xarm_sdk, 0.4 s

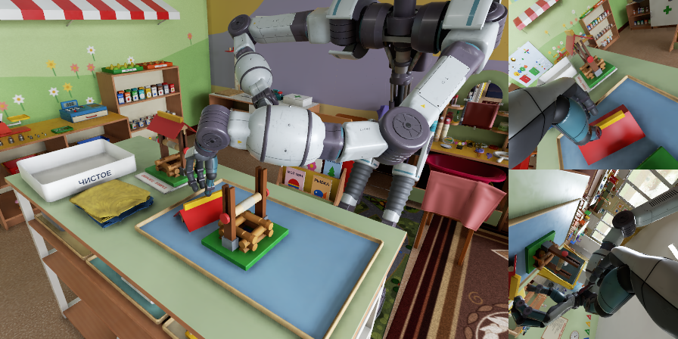R 542 -247 248, 100 4 0, -4 100 1, 39, tips 21 28 153, 30 88 154, 5 88 154. L 735 -263 103, 0 0 -100, 15 99 0, 26, tips 21 -34 153, 30 -80 155, 6 -81 154. Camera 1239 387 563, -67 -60 -44, -67 74 1
right.set_servo_cartesian([541.9, -246.5, 248.2, 97.2, 89.4, 99.5])
right.set_gripper_position(279)
right.move_thumb(21.4, 28.5, 153.3)
right.move_index(30.2, 87.8, 154.4)
right.move_middle(5.3, 88.1, 154.3)
left.set_servo_cartesian([735.1, -263.3, 102.8, 180.0, -0.1, 171.6])
left.set_gripper_position(187)
left.move_thumb(21.1, -34.4, 153.4)
left.move_index(30.1, -80.5, 154.8)
left.move_middle(5.9, -81.5, 154.5)

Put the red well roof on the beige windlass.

right.set_servo_cartesian([542.3, -246.3, 248.0, 101.1, 89.4, 103.4])
right.move_thumb(21.3, 28.6, 153.3)
right.move_middle(5.3, 88.4, 154.3)
left.set_servo_cartesian([736.7, -263.1, 73.3, 180.1, -0.1, 171.6])
left.set_gripper_position(110)
left.move_thumb(21.1, -40.4, 153.4)
left.move_index(30.1, -74.5, 154.8)
left.move_middle(5.9, -76.5, 154.5)
